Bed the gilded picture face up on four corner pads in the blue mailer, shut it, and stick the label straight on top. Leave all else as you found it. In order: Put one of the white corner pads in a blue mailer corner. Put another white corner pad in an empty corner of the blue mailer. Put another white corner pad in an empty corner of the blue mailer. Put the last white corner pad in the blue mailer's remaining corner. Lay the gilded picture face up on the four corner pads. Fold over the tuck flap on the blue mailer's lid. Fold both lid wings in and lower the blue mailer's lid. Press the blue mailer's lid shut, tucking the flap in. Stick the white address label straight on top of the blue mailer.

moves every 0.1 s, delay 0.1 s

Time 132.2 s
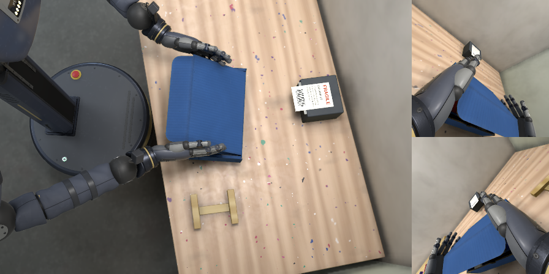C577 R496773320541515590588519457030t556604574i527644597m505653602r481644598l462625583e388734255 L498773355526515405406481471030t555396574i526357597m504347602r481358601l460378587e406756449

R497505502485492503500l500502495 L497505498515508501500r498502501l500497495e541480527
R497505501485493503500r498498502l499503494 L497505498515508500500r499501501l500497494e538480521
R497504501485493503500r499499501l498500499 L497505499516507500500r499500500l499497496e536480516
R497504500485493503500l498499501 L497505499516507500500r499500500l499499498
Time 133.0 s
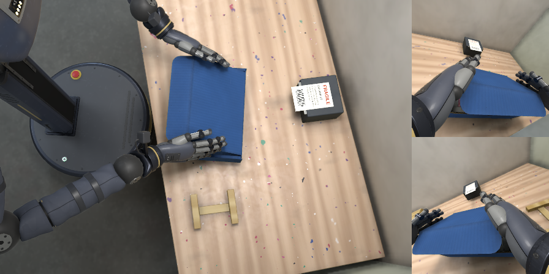C577 R493779320521555581596506471030t556604574i527644597m505653602r480644599l461623585e394727249 L494778355509554416402492485030t555396574i526357597m504347602r481357599l460378586e434742464

R502507496489490496500r502501499 L492498501509506499500l500499498
R502507496488490496500r502501499l499501498 L492498501509505499500l500498498
R502507497488491496500r501501499l500501499 L492497501509505499500r500501501l500499499
R501506497489491496500 L491497501510506499500l499498497e515486502
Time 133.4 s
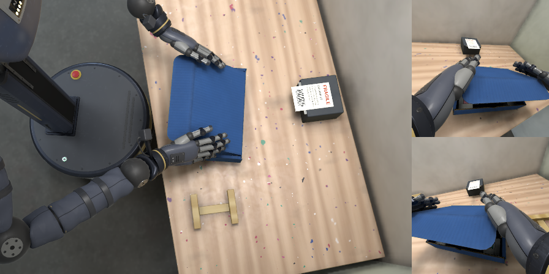C577 R494783318513567573599496486030t556604574i527644597m505653602r482645598l460622586e402720246 L491777355503565424400495492030t555396574i526357597m504347602r482355597l461378586e440737466

R504508499489490497500 L487493501508505500500e512488503
R509510502488488496500l499502497 L481485500504503500500r501500501l499498498e504494504
R513511505488487495500 L475479499502501500500l500499499e499498505
R513512506488486496500t502499500 L473477499501501500500l500499498
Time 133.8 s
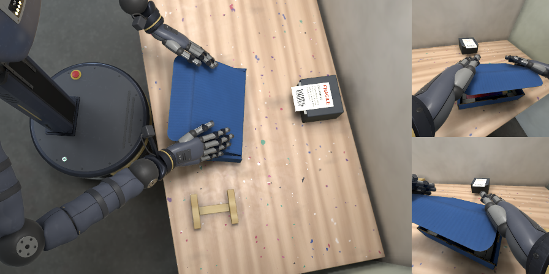C577 R496787317507578562599489503030t556603574i527644597m505653602r482645597l460624585e412714245 L484773356499572431400497497030t555396574i526357597m504347602r482355597l460377585e444733467

R514514507488486496500 L474478499501501500500l500499499
R514514506488487496500l500501498 L474478498501501500500
R512514507490487497500t502500500 L472487493501501500500r500500499l500499499e498506494
R510512507492488499500t501500501 L468503484501501498500l500499499e493516484
